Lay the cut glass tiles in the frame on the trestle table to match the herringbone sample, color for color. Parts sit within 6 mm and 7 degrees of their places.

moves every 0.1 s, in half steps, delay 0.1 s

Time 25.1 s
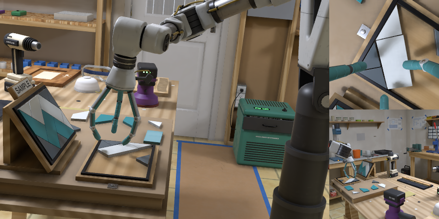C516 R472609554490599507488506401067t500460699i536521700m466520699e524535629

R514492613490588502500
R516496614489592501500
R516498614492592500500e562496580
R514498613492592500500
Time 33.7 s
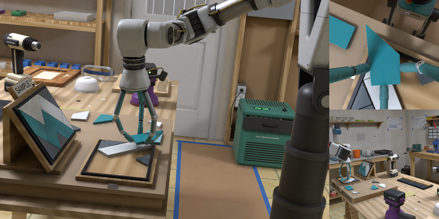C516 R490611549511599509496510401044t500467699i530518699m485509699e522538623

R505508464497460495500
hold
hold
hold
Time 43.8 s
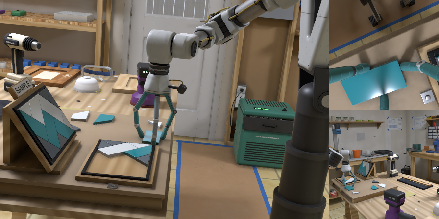C516 R500621583500600500416500445059t500466700i532518700m468519700e553540657

Rt500509498i490494498m510494498
Rt500511497i487493497m513493497
Rt500510498m513492497
R504490498m512492497
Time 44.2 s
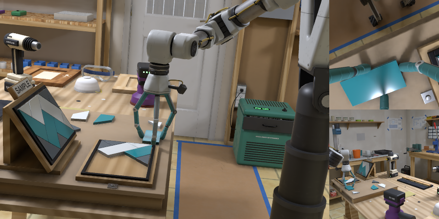C516 R500621583500600500416500445055t500468699i530517699m469519699e553540657

R503480497t500508499i489495498
R500466492501496499500m513491497
R496456483501490499500
R492450461503480497500
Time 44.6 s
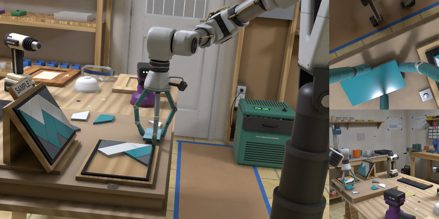C516 R500617582501600500417501444055t500468699i529517699m469518699e551539657

R488452435503470494500
R482462409503464494500
R479478392504460493500
R478488384504460493500
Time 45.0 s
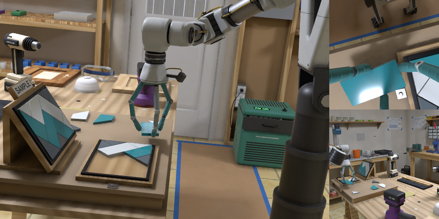C516 R497610569504600502430504429055t500468699i529517699m469518699e540540647

R477494379503458494500e424508399
R477496379501460493500
R477496379501460493500i489497498m513491497
R477498379500460492500
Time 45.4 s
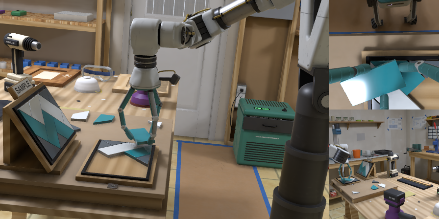C516 R493610546508600505452508413055t500468699i529517699m469518699e527542628

R477498382498458493500
R482502395498460493500m512491497
R483504412500464494500
R488508435500472494500
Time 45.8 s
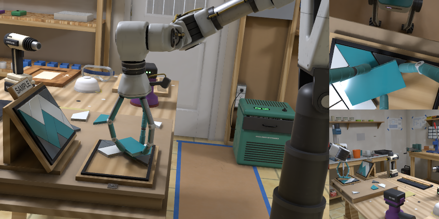C516 R489611531511599507472510405055t500468699i529518699m468518699e519541609

R493508456500478497500
R499506477
R501502490
hold
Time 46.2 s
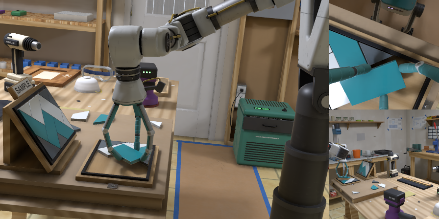C516 R488612525512599508481510402055t500468699i529518699m468518699e518540603

hold
R506504500499498501500
R508510500
R508514500
R506516500501498501500
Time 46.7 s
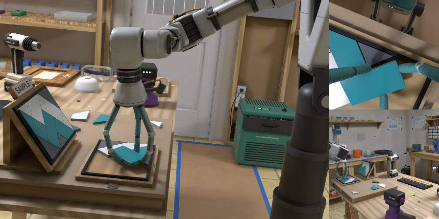C516 R489614525512599507482509402055t500468699i529518699m468518699e518541604

R501514499i491495498m513493497
R501510499
hold
R503500497m514491497
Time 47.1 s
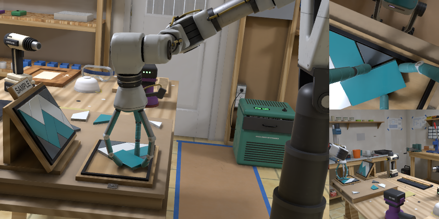C516 R489616526511599508483510402055t500468699i529517699m468519699e519542603

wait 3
Rt500506499i493497499m510493498
Rt500502500i498499500m503498500
Rt500499500i501500500m499500500
Rt500499500i501501500m499501500
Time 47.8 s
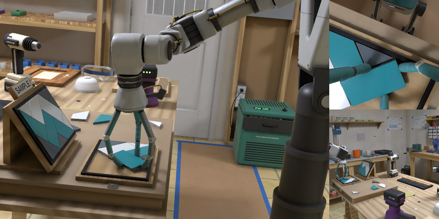C516 R489616525511599508483510402057t500467699i530518700m467519700e519542603

Rt500498500i501501500m499501500
Rt500497500i502501500m498501500
Rt500494500i504502500m497502500
Rm499500500
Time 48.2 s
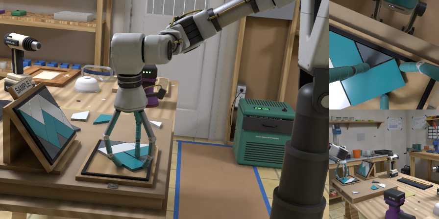C516 R489616525511599508483510402063t500463699i532519699m465520700e519542603

Rt500497500
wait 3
R503498500
R504498501
hold
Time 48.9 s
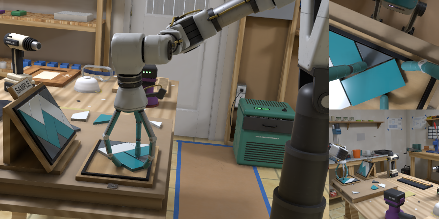C516 R489616525511599508483510402067t500460699i534520699m465520700e519542603

R504498501
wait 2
R501498499
R498498496
hold
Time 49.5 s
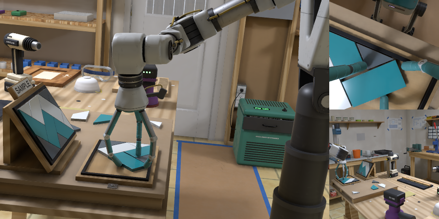C516 R489616526511599508483510402067t500460699i534520699m465520700e519542604

hold
hold
hold
R503486497t500498500i502501500m499501500
R501472501
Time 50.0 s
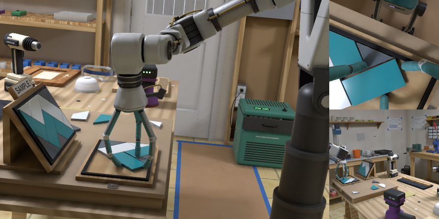C516 R489616525511599508483510402067t500460699i535520699m465520700e519542603

R494460516500504500500
R486458536499508501500
R474468565500514503500
R464478588500518503500
